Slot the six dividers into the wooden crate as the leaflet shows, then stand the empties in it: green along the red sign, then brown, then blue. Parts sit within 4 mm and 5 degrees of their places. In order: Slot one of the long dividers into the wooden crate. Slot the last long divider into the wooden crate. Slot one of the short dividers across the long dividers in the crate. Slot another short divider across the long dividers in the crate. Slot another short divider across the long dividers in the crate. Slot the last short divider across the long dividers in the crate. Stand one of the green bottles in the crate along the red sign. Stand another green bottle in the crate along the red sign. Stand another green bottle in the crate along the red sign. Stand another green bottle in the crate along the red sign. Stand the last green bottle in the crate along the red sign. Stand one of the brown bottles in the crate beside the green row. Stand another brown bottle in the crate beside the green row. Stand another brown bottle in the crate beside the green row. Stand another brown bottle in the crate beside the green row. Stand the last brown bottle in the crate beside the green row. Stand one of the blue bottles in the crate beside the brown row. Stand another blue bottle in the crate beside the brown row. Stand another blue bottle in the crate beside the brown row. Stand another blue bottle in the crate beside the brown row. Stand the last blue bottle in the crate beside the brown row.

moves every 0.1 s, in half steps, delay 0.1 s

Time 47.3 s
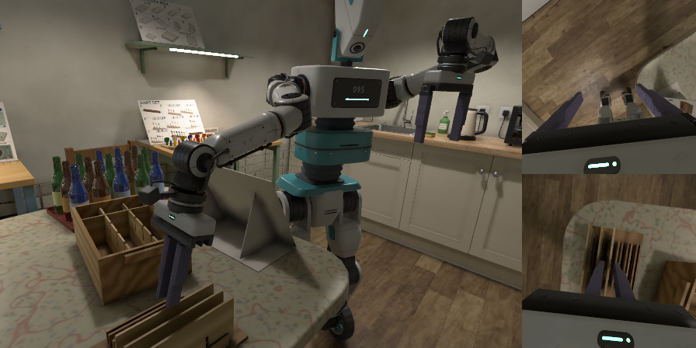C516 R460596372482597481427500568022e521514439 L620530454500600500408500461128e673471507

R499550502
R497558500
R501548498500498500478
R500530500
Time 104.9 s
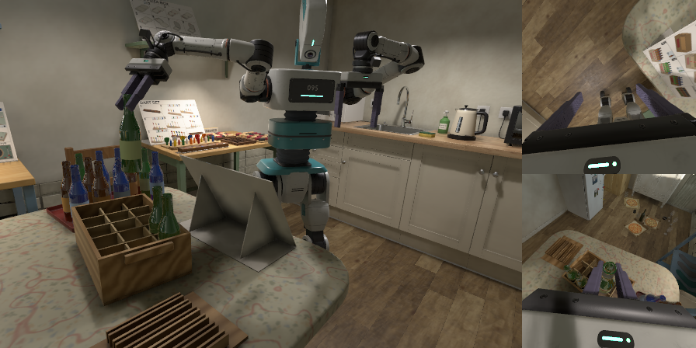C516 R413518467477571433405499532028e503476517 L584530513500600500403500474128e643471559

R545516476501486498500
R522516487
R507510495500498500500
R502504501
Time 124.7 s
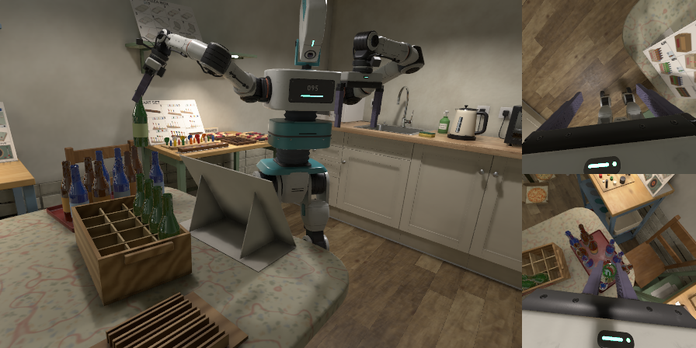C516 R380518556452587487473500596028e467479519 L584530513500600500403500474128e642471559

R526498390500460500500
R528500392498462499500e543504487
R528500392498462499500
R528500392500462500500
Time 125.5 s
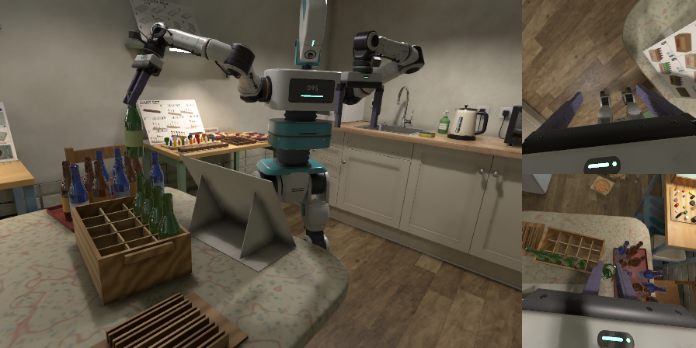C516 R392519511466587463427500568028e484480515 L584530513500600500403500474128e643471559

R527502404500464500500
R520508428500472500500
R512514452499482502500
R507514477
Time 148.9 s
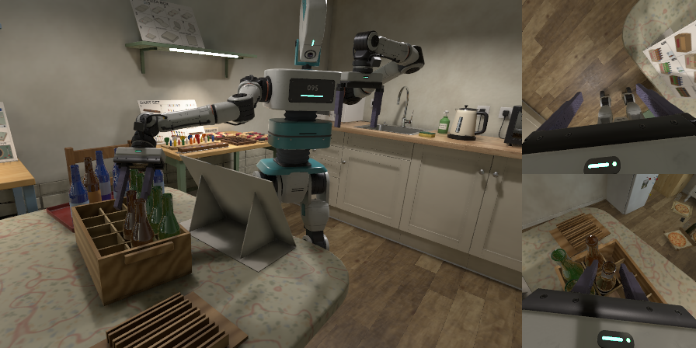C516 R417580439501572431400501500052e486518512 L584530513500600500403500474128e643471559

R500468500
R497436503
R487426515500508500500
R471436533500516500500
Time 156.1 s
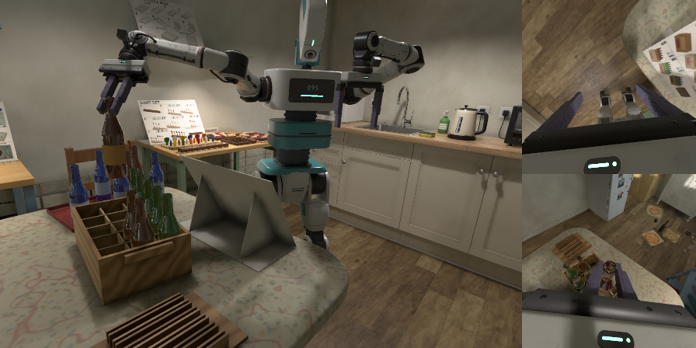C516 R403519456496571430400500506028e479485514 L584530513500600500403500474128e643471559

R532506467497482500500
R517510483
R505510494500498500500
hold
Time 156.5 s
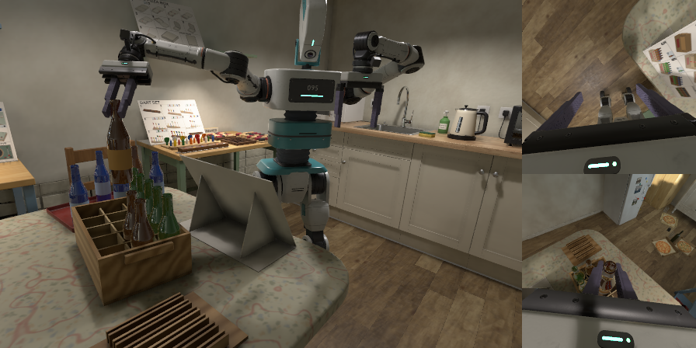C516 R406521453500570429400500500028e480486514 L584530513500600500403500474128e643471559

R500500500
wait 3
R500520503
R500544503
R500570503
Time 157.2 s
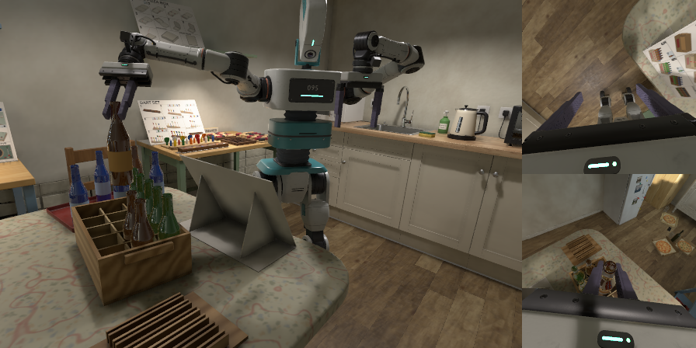C516 R406524453500571429400500500028e480488513 L584530513500600500403500474128e643471559

R500590503
R500600503
R500604503
R499604502
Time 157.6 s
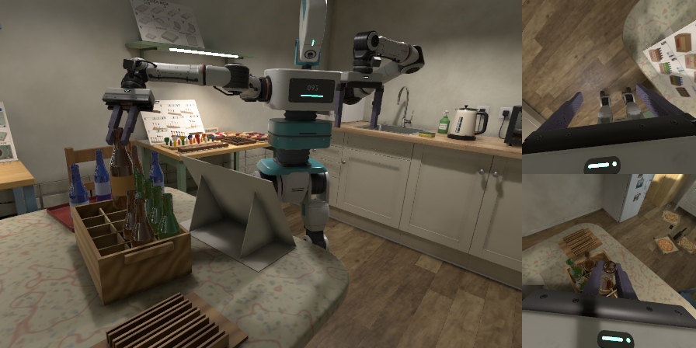C516 R406545453500570429400500500028e481498512 L584530513500600500403500474128e643471559

R499602502
R502600501
R502592501
R502572501
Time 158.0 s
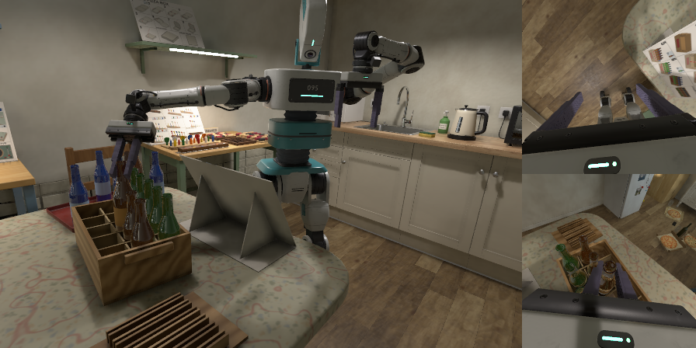C516 R406570453500570429400500500028e480510512 L584530513500600500403500474128e643471559

R500550503
R500534503
R500522500500500500524
R500512500
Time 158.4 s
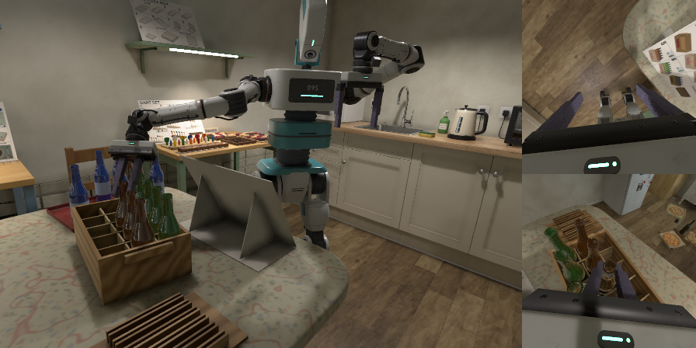C516 R406578453500570429400500500028e479515513 L584530513500600500403500474128e643471559

hold
hold
hold
hold
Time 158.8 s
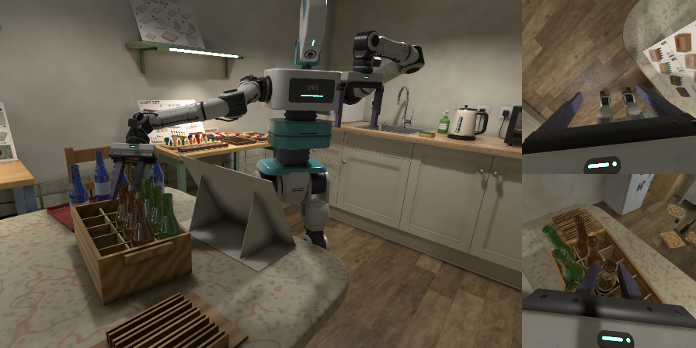C516 R406579453500570429400500500052e479515513 L584530513500600500403500474128e643471559

hold
hold
R500468500
R500436503
R494426519500508500500e511456494
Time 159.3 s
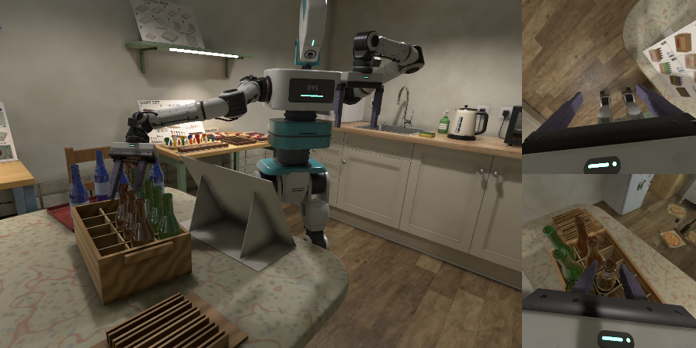C516 R406574453500570429400500500052e480511512 L583530513500600500403500474128e643471559

R483436538500516500500e515456495
R472462560500526500500
R464488578501534498500
R462498586500536500500
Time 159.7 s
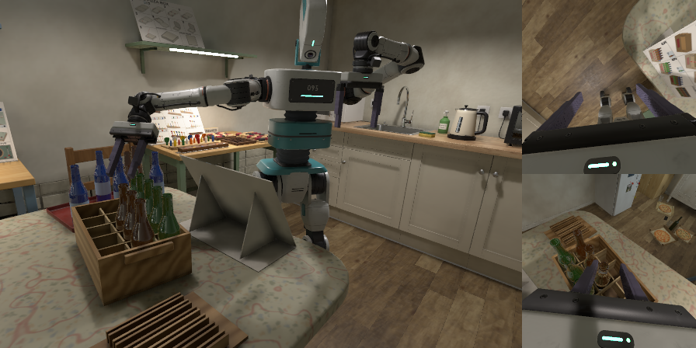C516 R402563464489570430401500516052e484505511 L584530513500600500403500474128e642471559

R460502589500538500500
R460504589500538500500
R461502591501538498500
R463502592503538500500
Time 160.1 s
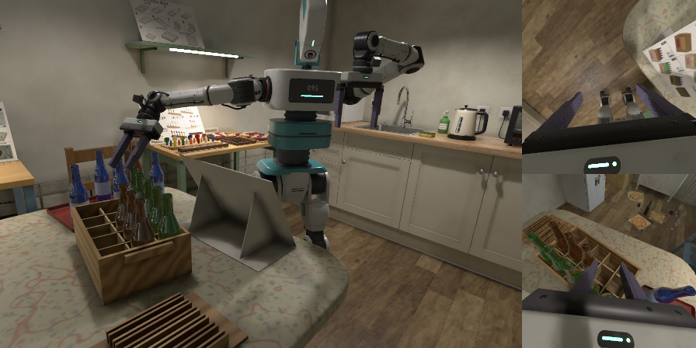C516 R392563486467570437412500547052e486505511 L584530513500600500403500474128e642471559

R461502591502538501500e497494500
R460502592500538500500
R461502594500538500500
R464502593501538498500
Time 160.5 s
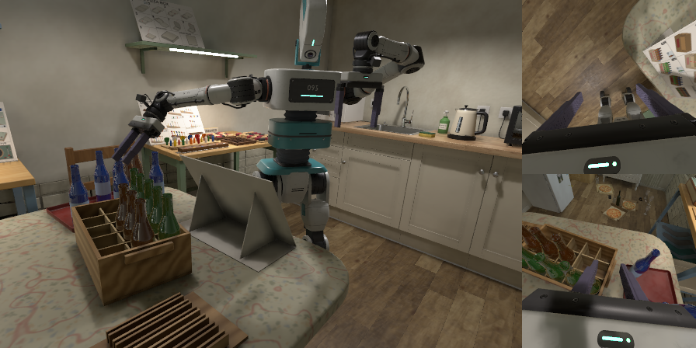C516 R384564504452570447426500567052e485504511 L584530513500600500403500474128e643471559

R464502593501538498500
R463500595502538501500e479496503
R463502595502538501500e475492505
R464502593500538500500
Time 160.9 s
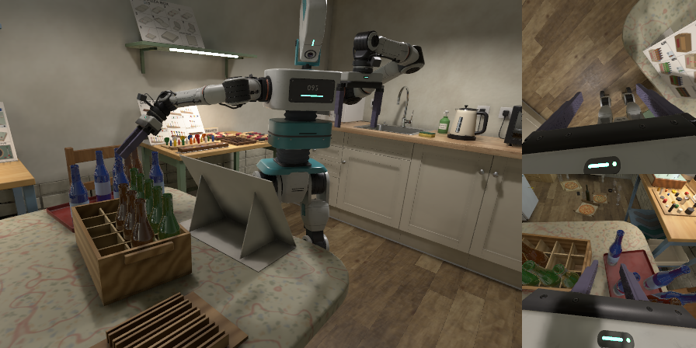C516 R376564525439570463449500586052e480503512 L584530513500600500403500474128e643471559

R466502595500538500500
R466500595502538501500
R466500595502538501500e465498510
R468500592500536500500e462492510
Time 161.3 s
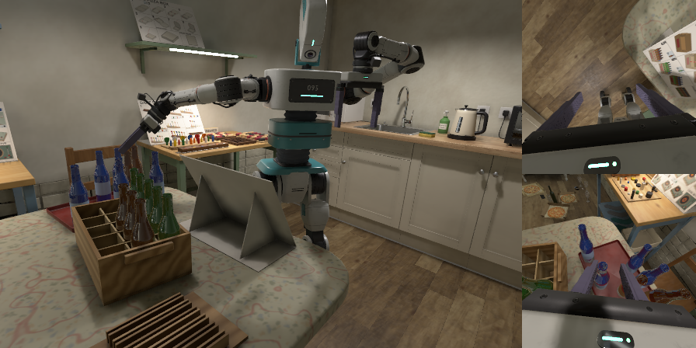C516 R367564548431570485479500598052e472503513 L584530513500600500403500474128e643471559

R473502583500534500500e463494513
R479502561502526501500e474498509
R487502539503516500500
R493504523501510498500
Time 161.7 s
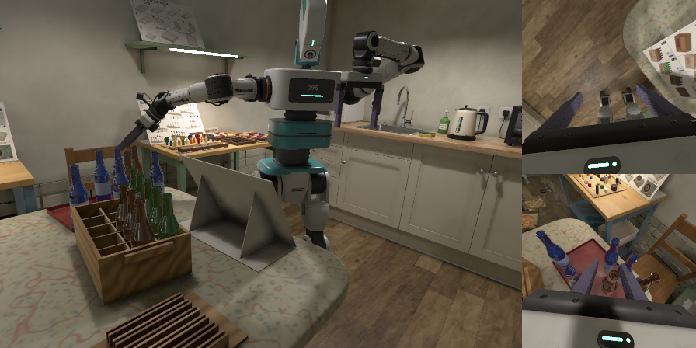C516 R362564561429570498497500600052e466502515 L584530513500600500403500474128e643470559

R495506512
hold
hold
hold
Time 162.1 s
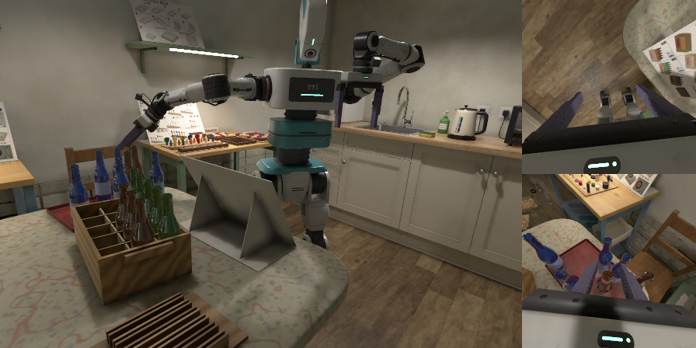C516 R361565564430571500500500600052e465502516 L584530513500600500403500474128e643470559

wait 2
R500518500
R500536500
R497546500
R498548499
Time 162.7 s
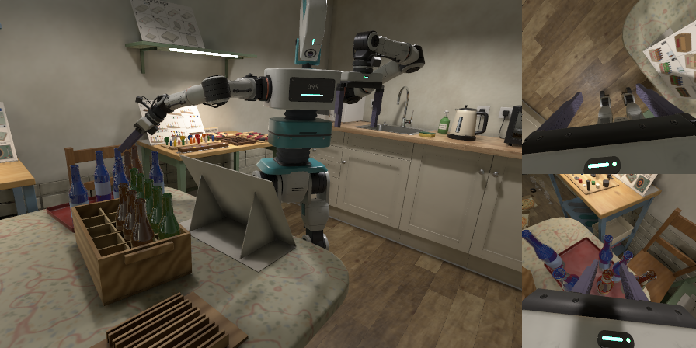C516 R361572564430571500500500600052e464507516 L584530513500600500403500474128e643470559

R500544500
R500534500500500500460
R500520500500500500460
R501508498500500500460
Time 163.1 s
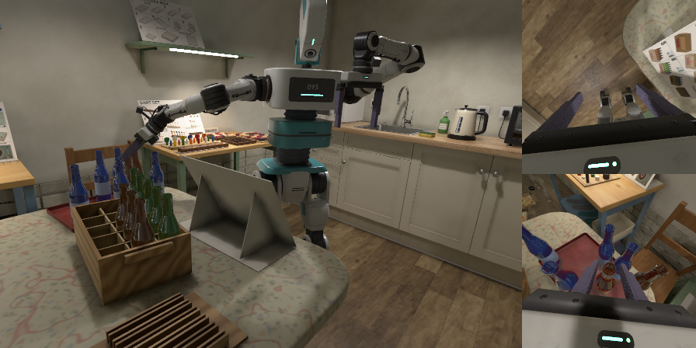C516 R361579564429571500500500600052e464512517 L584530513500600500403500474128e643470559

R501502498
R500500500500500500460
R500500500500500500472
hold
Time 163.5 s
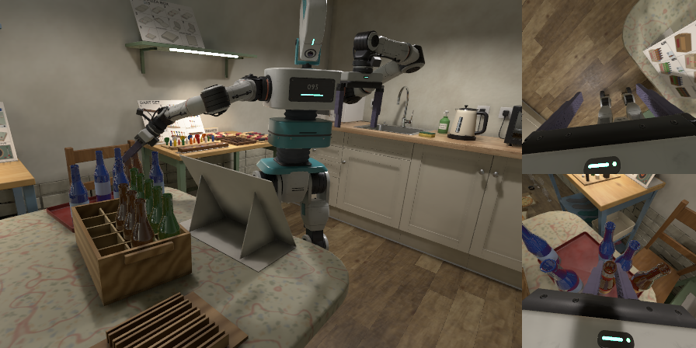C516 R361580564429571500500500600028e464512517 L584530513500600500403500474128e643470559

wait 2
R501470498e500472497
R500438497
R502410494499496502500
R505396485500488503500
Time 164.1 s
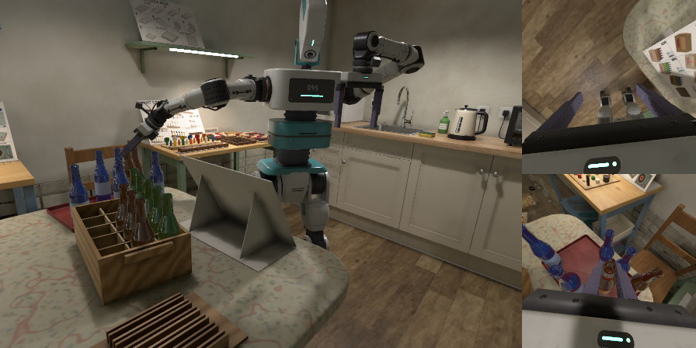C516 R362568563430571499499500600028e465504516 L584530513500600500403500474128e643471559

R506394478500480503500e510456498
R505396470499472502500e502456501
R506396466500470500500e499458504
R509396465502468501500e496458507
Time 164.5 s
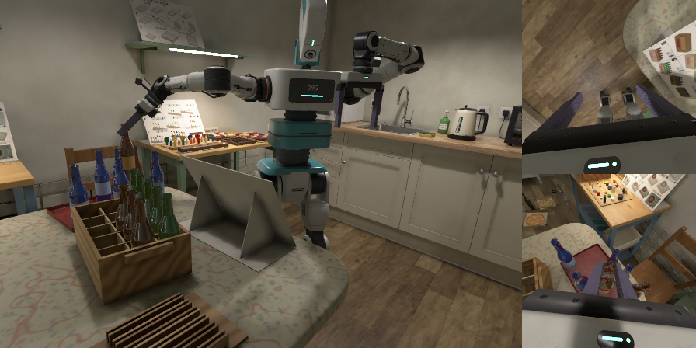C516 R363545557431571486480500598028e466494516 L584530513500600500403500474128e643471559

R510396461500468503500
R510400458499468502500
R516412442499466502500
R522428426499464502500
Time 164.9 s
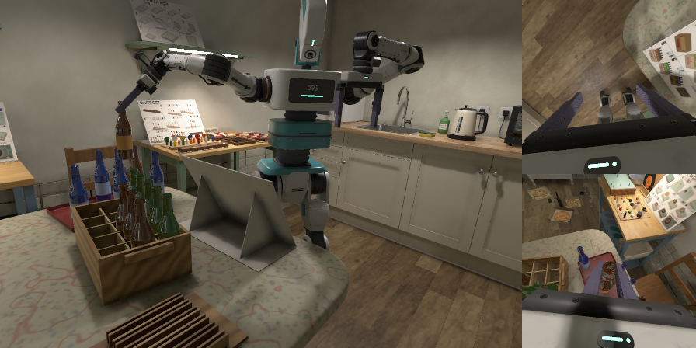C516 R366524547437571470457500590028e465485518 L583530513500600500403500474128e643471559

R529454409500464503500
R534478397499466502500
R535494393499468502500
R535498393500468500500
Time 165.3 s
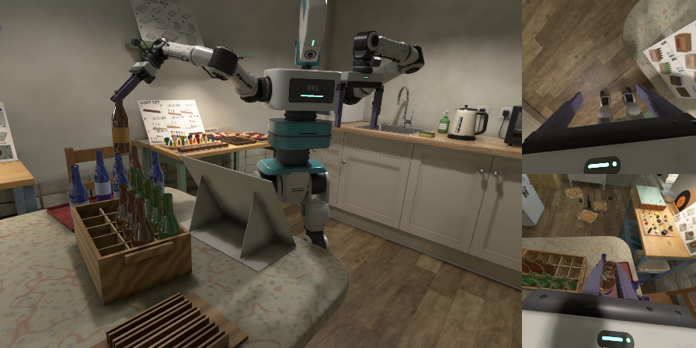C516 R374517525446571454435500576028e472482516 L584530513500600500403500474128e643471559

R535500393500468500500
R536498394500468500500
R536498394500470500500
R536498394500470500500
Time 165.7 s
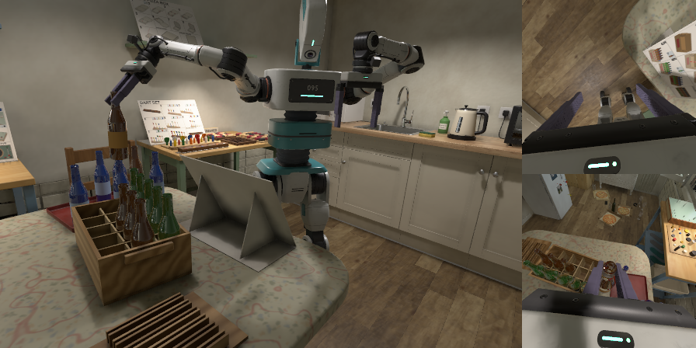C516 R383518499460571442417500556028e479483515 L584530513500600500403500474128e643471559

R537498397497468500500
R538498398497468500500
R537500400500470500500
R534502405500472500500
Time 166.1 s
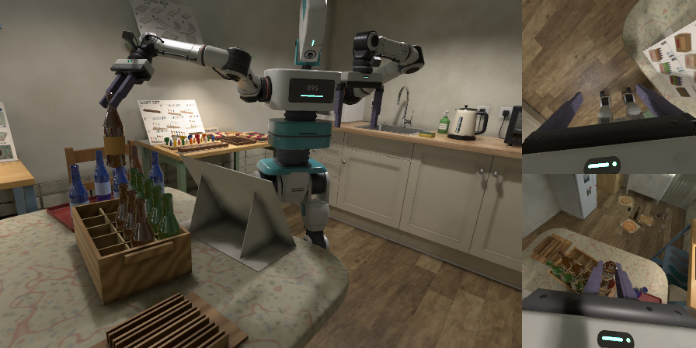C516 R390518479473571435407500538028e481483514 L584530513500600500403500474128e643471559

R526508427500478500500
R518514452497486500500
R510514477497492500500
R504510493
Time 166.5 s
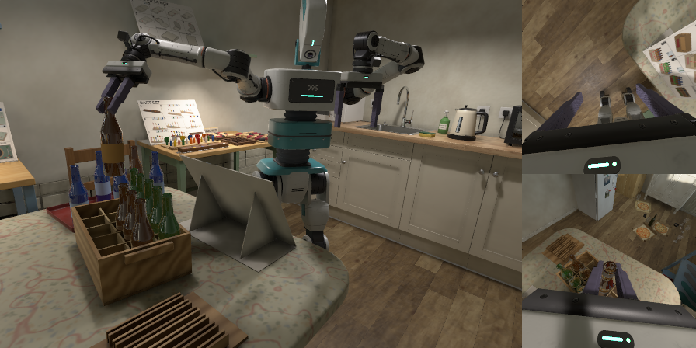C516 R394521467482570431403500526028e481484514 L584530513500600500403500474128e643471559

hold
R499500502
hold
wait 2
R499520502503502500500
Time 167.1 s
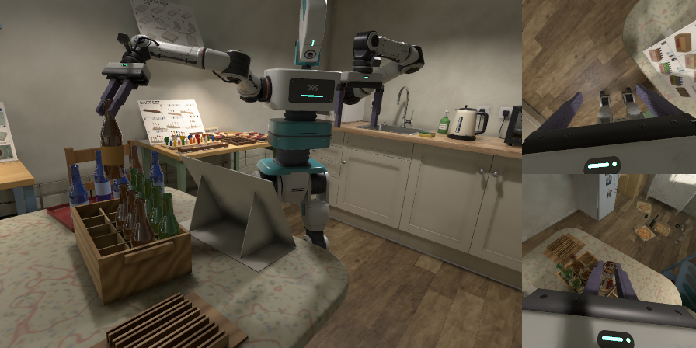C516 R394521467482571431403500526028e481485514 L584530513500600500403500474128e643471559

R499546502
R501572498503500500500
R501590498504498498500
R500598500
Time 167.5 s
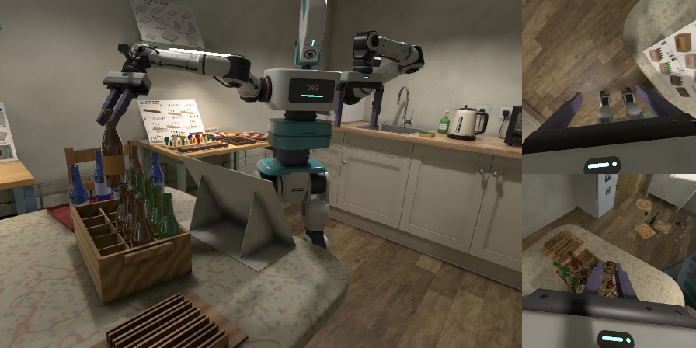C516 R394533466482572433404500526028e481492513 L584530513500600500403500474128e643471559

R500602503
R500604503
R500604503
R500600503
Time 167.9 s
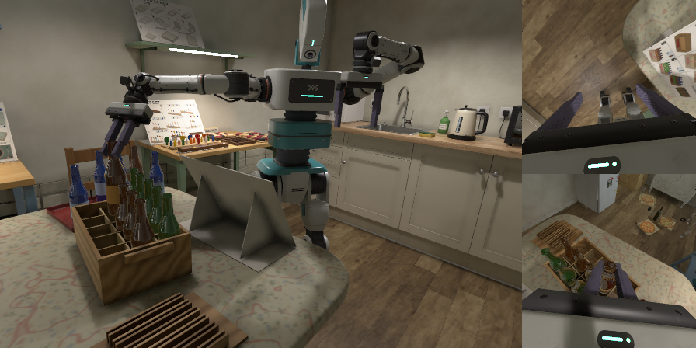C516 R394557467482572433403500526028e481503512 L584530513500600500403500474128e643471559

R502592501
R502572501
R502550501
R502532501
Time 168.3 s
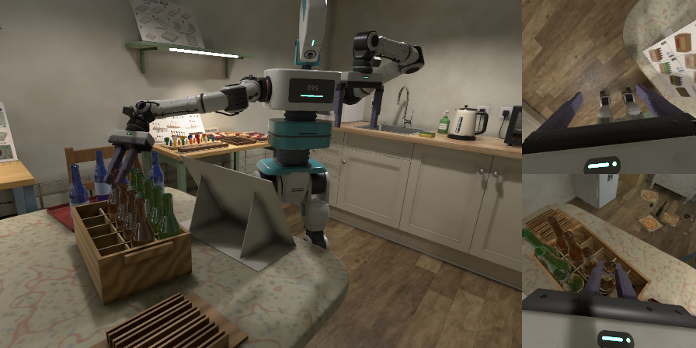C516 R394576467482572433403500526028e480512512 L584530513500600500403500474128e643471559

R500522500501500498524
R500510500
hold
hold
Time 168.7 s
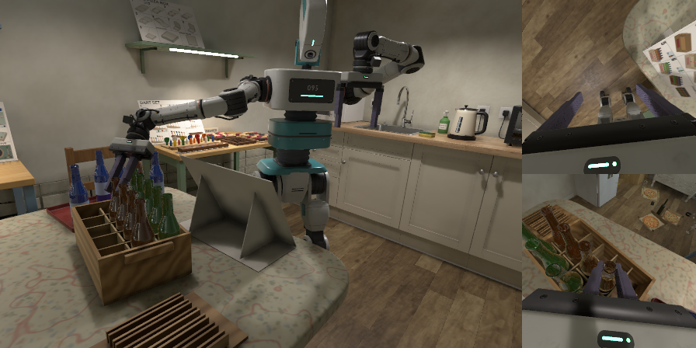C516 R394579467483573434403501526031e479513513 L584530513500600500403500474128e643471559

hold
hold
R500500500
hold
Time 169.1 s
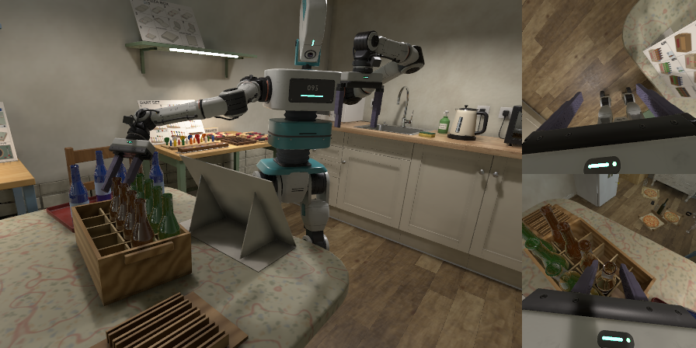C516 R394579467483573434403501526052e479514513 L584530513500600500403500474128e643471559

hold
R500468500
R499438504500502500500
R494426522500508500500
R487434542500516500500
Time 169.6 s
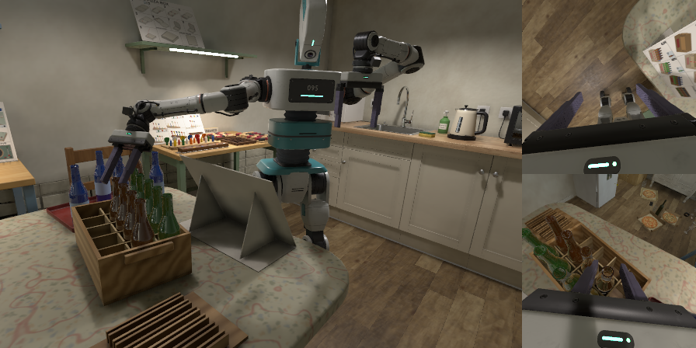C516 R393566470479573435405500530052e481508512 L584530513500600500403500474128e643471559

R478460568500526500500
R470488590500534500500
R466500600499536502500e507490498
R466502603499538502500
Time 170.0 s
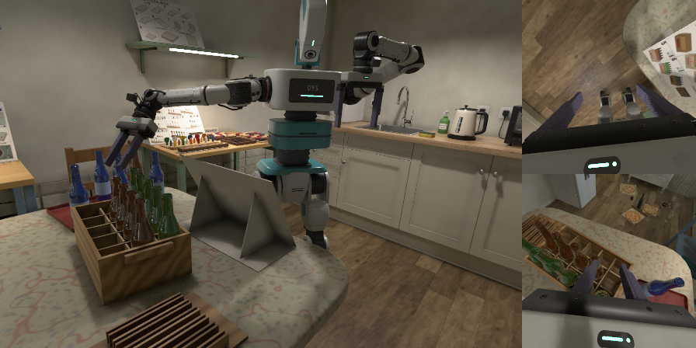C516 R387563487465572440414500550052e484505511 L584530513500600500403500474128e642471559

R468502604500538500500
R468502604501538498500
R469502606500538500500
R469502606502538501500
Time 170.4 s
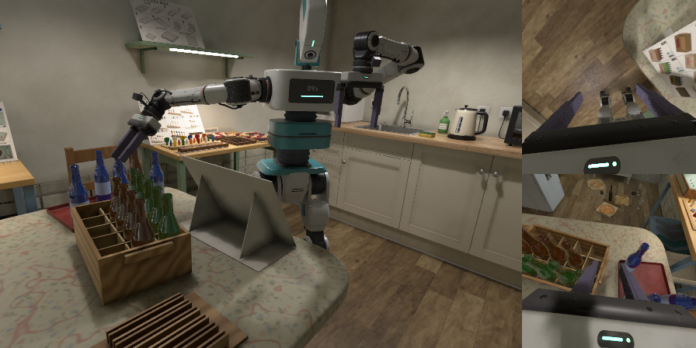C516 R380563510449572452432501573052e482505512 L584530513500600500403500474128e642471559

R469502606502538501500e482496503
R469502606500538500500
R471502604500538500500
R471502607502538501500
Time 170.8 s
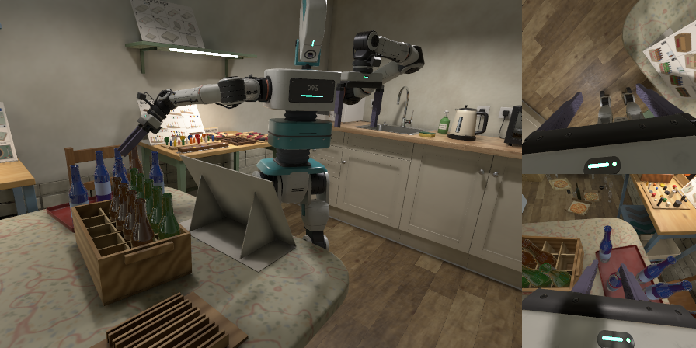C516 R373564534438572469455501590052e477505512 L584530513500600500403500474128e643471559

R471500607502538501500e468500507
R472500606500538500500e458494512
R474502607500538500500e458494512
R474502607502538501500
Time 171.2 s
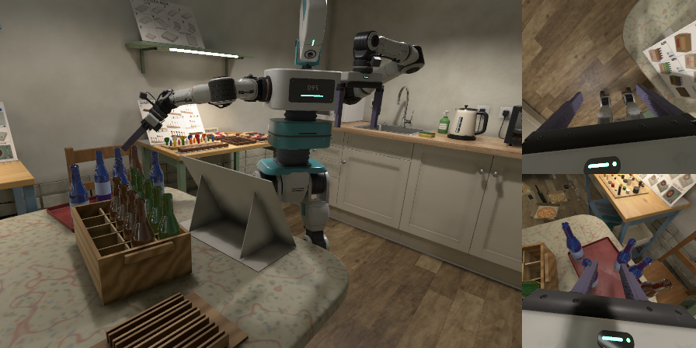C516 R367564557431571488483500599052e468504515 L584530513500600500403500474128e643471559

R474500607502538501500
R474500607502538501500
R476502601500536500500
R478502592500534500500e455492522
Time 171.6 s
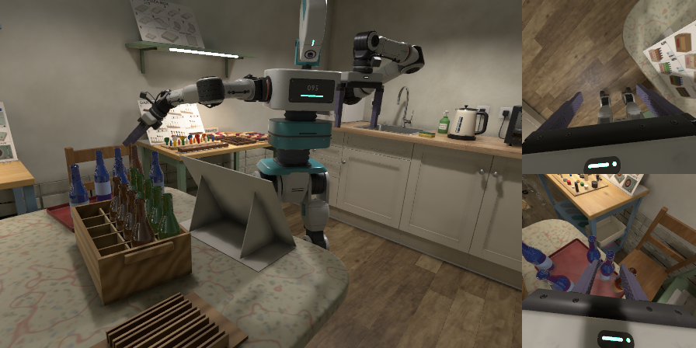C516 R361564580430571508511500599052e457505519 L584530513500600500403500474128e643471559

R485500569502526501500e467492517
R492502546502518501500
R495504524502510501500
R497504513
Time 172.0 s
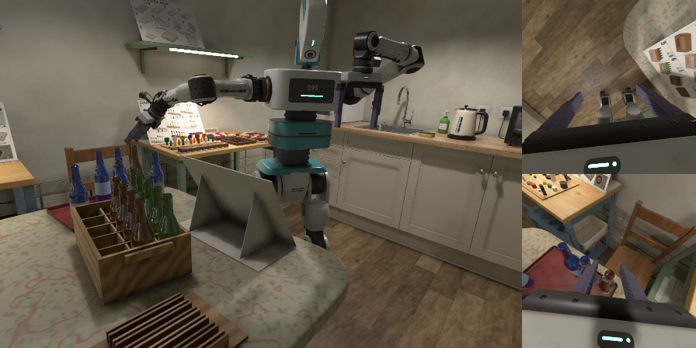C516 R358565592432571518526500597052e451504522 L584530513500600500403500474128e643471559

hold
hold
R500500500500500500500
hold
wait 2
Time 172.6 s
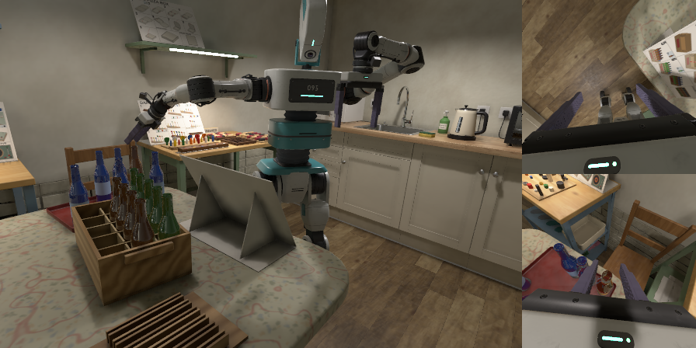C516 R358565593432571519526500597052e451504522 L584530513500600500403500474128e643471559

R498518499
R498536499
R500546500
R500550500
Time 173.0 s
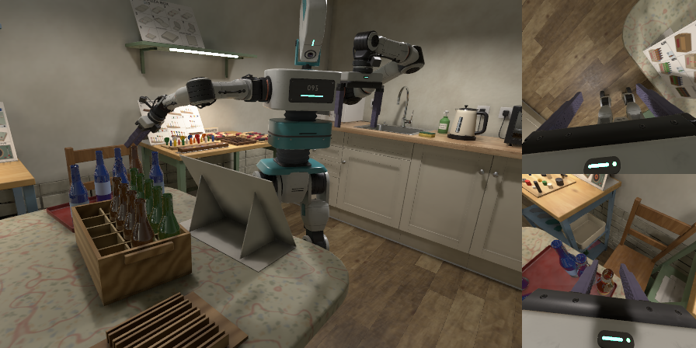C516 R358572592432571518526500597052e450507523 L584530513500600500403500474128e643471559

R500544500
R500534500500500500460
R500520500500500500460
R500508500500500500460
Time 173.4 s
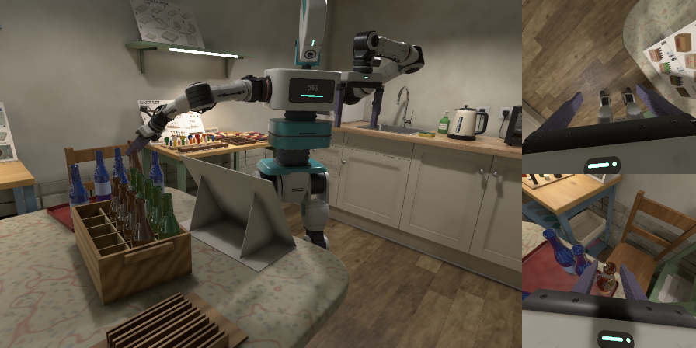C516 R358580592432570519526500597052e449511524 L584530513500600500403500474128e643471559

hold
R500500500500500500460
R500500500500500500472
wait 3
R500468500e501480498
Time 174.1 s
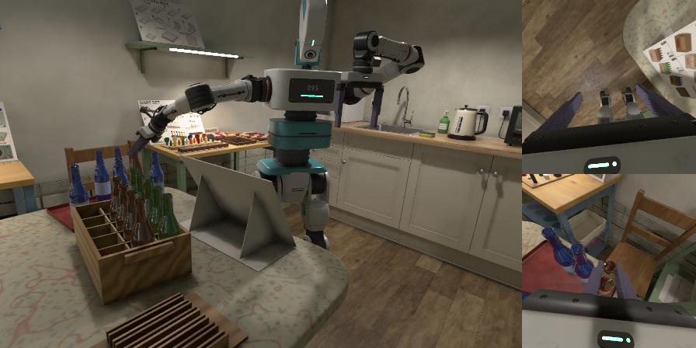C516 R358580592431570518526500597028e449511524 L584530513500600500403500474128e643471559

R500436500e505464494
R502410501e507458492
R500394500
R500388500
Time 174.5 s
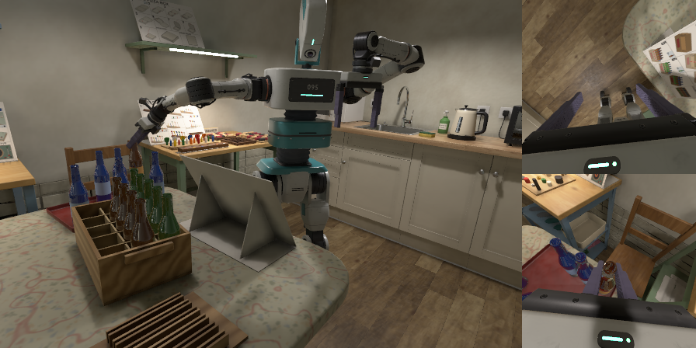C516 R358562593432571518526500597028e451502522 L584530513500600500403500474128e643471559

R498390499
R500390494
R500394484
R504408461500488503500
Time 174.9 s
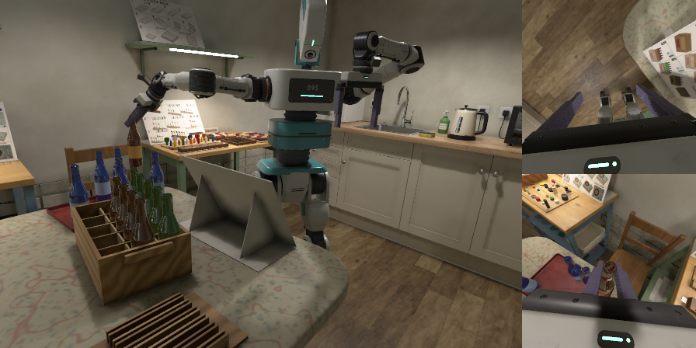C516 R358541592432571518526500597028e453496522 L583530513500600500403500474128e642471559

R510426437499476502500
R514446417500468500500
R515460400502464501500
R518466391502462501500
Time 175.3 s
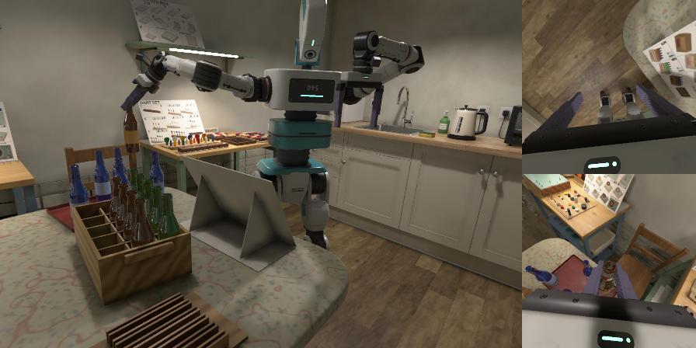C516 R361526576430571505507500600027e460492518 L584530513500600500403500474128e642471559

R521468391500462500500
R521470391499462502500
R521476391499462502500
R522482389500462500500
